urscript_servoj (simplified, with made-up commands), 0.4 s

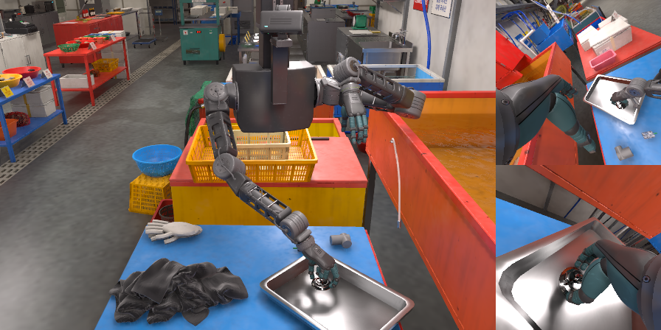R joints 47 1 -55 45 50 -43 -19, 634 43 42, 0 1 -100, 66 75 1, 56, tips 15 10 124, 24 80 125, 7 81 125, -10 41 59. L joints 84 50 -55 126 68 -104 65, 464 166 500, 0 0 -100, -100 0 0, 96, tips 15 12 123, 21 -106 124, 4 -106 125, -13 -107 122. Torso joints 447. Base. Camera 1792 -373 1004, -91 13 -40, 15 99 -2
right: servoj([0.8127, 0.0172, -0.9611, 0.7864, 0.8759, -0.7421, -0.3392])
right: rq_move(107)
right: set_thumb([0.015, 0.010, 0.124])
right: set_index([0.024, 0.080, 0.125])
right: set_middle([0.007, 0.081, 0.125])
right: set_ring([-0.010, 0.041, 0.059])
left: servoj([1.4631, 0.8759, -0.9682, 2.2047, 1.1854, -1.8167, 1.1375])
left: rq_move(0)
left: set_thumb([0.015, 0.012, 0.123])
left: set_index([0.021, -0.106, 0.124])
left: set_middle([0.004, -0.106, 0.125])
left: set_ring([-0.013, -0.107, 0.122])
set_torso([0.447])
set_base([0.000, 0.000, 0.0000])

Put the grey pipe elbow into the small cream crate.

right: servoj([0.8117, 0.0342, -0.9611, 0.8282, 0.8644, -0.7634, -0.3150])
right: rq_move(87)
right: set_thumb([0.015, 0.008, 0.125])
right: set_index([0.024, 0.086, 0.125])
right: set_middle([0.007, 0.086, 0.125])
right: set_ring([-0.010, 0.040, 0.065])
set_base([0.000, 0.000, -0.0001])
